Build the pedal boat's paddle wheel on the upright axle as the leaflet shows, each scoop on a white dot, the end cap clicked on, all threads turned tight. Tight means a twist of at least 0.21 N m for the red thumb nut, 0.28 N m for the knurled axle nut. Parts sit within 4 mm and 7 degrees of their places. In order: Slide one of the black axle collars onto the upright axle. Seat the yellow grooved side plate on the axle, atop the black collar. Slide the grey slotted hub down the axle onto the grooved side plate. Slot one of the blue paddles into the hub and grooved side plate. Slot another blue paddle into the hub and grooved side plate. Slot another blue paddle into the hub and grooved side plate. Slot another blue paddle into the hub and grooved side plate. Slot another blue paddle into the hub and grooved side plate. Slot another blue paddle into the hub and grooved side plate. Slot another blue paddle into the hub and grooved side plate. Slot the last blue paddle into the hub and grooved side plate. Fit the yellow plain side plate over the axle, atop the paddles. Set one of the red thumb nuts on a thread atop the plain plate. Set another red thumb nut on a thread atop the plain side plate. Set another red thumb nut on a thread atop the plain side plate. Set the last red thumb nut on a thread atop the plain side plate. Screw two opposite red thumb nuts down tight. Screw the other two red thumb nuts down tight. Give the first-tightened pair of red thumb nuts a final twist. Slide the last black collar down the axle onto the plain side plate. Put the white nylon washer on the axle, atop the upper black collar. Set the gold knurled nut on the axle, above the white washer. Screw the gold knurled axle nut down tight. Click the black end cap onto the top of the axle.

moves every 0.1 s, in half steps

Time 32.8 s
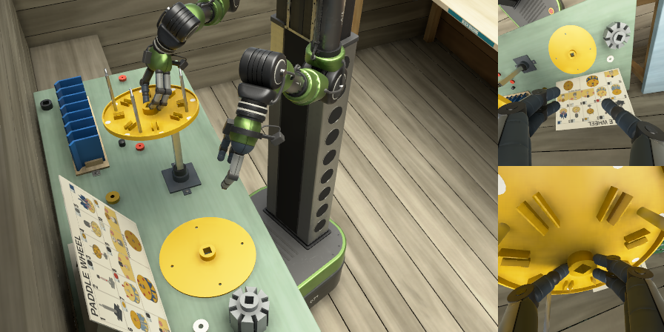C545 R431732538479584450566474429032t500475645i512525646m488524646e476704634 L485710452466594500501500400060t500539645i512462647m488462647e542707529

R547498502524458513500
R546498503524458513500
R543500506524458513500
R541502507524460513500
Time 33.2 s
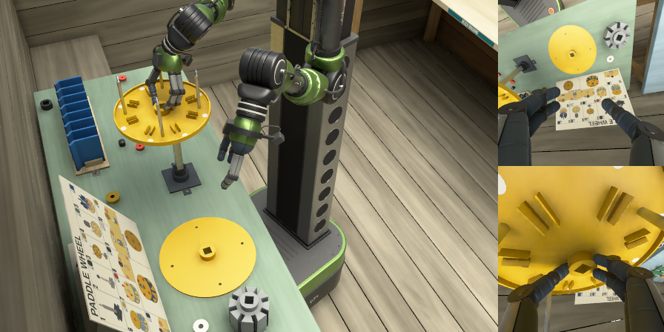C545 R438733538483589457583489445032t500475645i512526646m488524646e473704635 L485710452466594500501500400060t500539645i512462647m488462647e542707529

R540508510522462514500
R536512510519468513500
R524510509513478509500
R511504506506488504500
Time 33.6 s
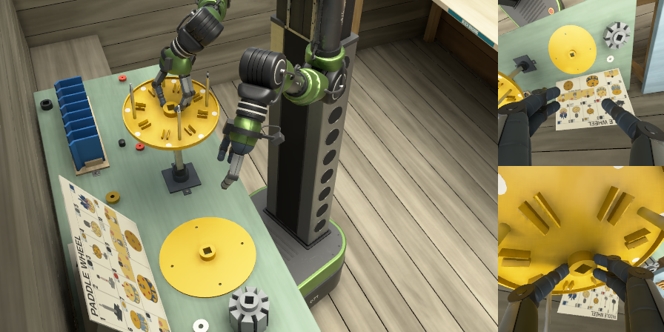C545 R443735539484592464591500459032t500476645i512526646m488524646e470704636 L485710452466594500501500400060t500539645i512462647m488462647e542707529

hold
Rt500517495
R504496503
hold
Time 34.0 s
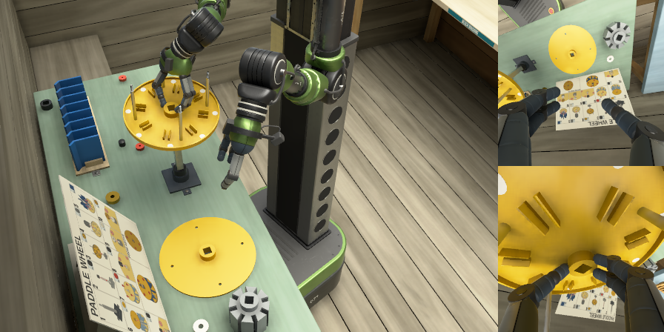C545 R443736540484592464592500460032t500475645i512526646m488524646e470704636 L485710452466594500501500400060t500539645i512462647m488462647e542707529

R504496503497500499500
R501498502492500497500m500482494
R500500500489500494500
R500500500486500493500i500490497
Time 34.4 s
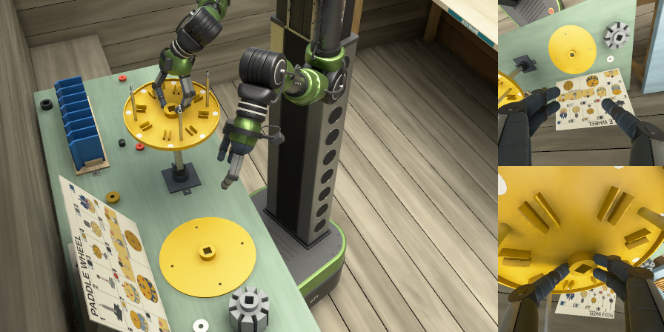C545 R443736539486591461592497460032t500476645i512526646m488524646e470703638 L485710452466594500501500400060t500539645i512462647m488462647e542707529

R500500500484502494500t500516495
R500502500484502494500
R500510500487500495500
R500526500
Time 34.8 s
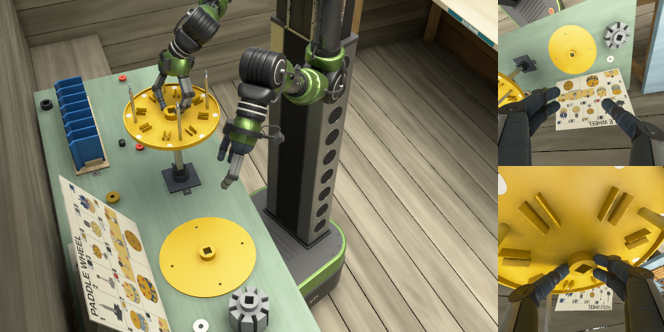C545 R443737539489588454591491460032t500476645i512526646m488524646e471702642 L485710452466594500501500400060t500539645i512462647m488462647e542707529

R501542502
R502552504
R503554501
R503548501
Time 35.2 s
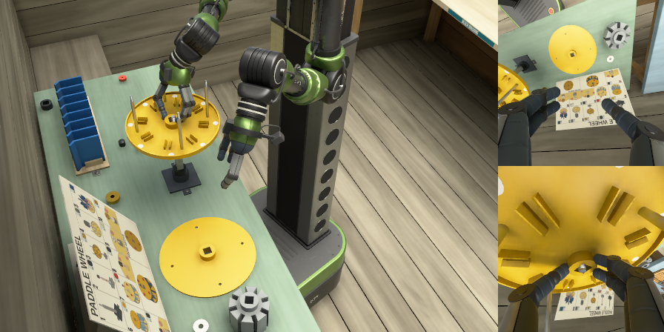C545 R443746539489588453591490460032t500475645i512526646m488524646e472701644 L485710452466594500501500400060t500539645i512462647m488462647e542707529

R504542498t500515495m500483494
R504538498
R502528499
R502520499
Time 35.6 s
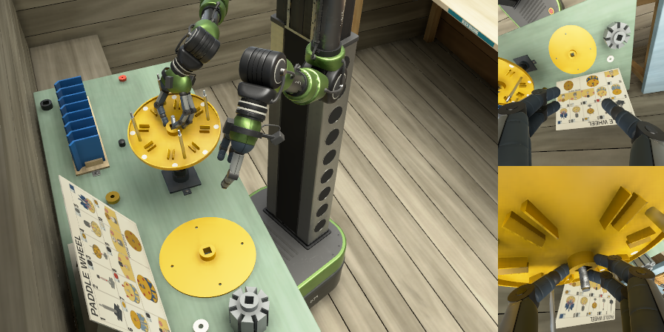C545 R443752539489587453591490460027t500476645i512526646m488514643e472701644 L485710453466594500501500400060t500539645i512462647m488462647e542707529

Rt500517495i500488497m500496500
R504510498t500515496m500499501
Ri500488498
Rt500513497i500489498m500499500
R504506498t500512497i500490498
R504486498m500500499
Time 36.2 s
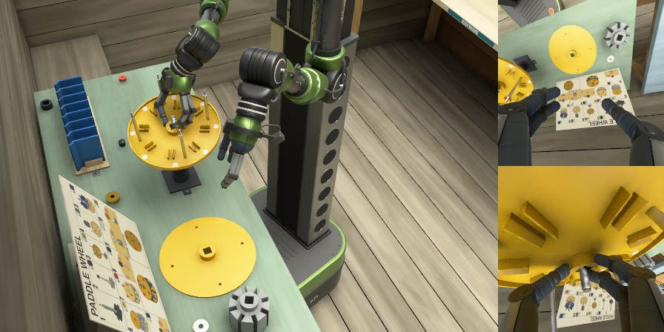C545 R443752539489587452591490461026t500477645i512527646m488512643e472701644 L485710453466594500501500400060t500539645i512462647m488462647e542707529

R504464498t500511498
R503442496i500491499
R503426496t500510497
R504430500t500494502i500500502m500509504
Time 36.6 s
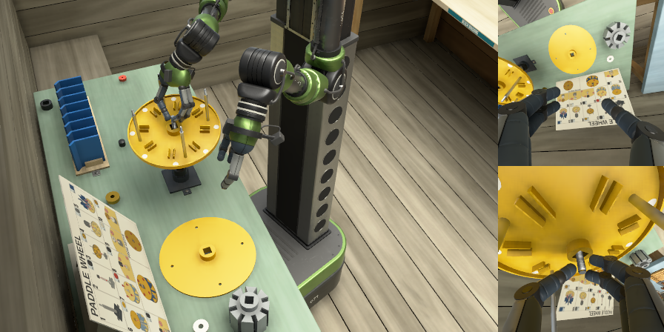C545 R443744538489587452591490461013t500486643i512519645m488513642e472701644 L485710452466594500501500400060t500539645i512462647m488462647e542707528

R504436503
R501454502
hold
R501492502t500499500
